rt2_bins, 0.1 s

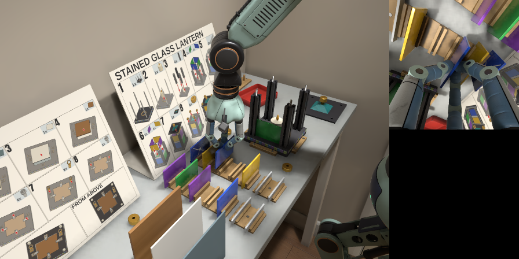R 415 146 865, 0 0 -100, 99 -17 0, 1, tips 0 -9 146, 7 5 145, -5 5 146. Base. Camera 158 774 1396, 39 -71 -58, -89 -46 -3

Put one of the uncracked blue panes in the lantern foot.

0 124 120 136 128 128 128 255 128 128 128 126 129 127 130 130 127 128 128 128
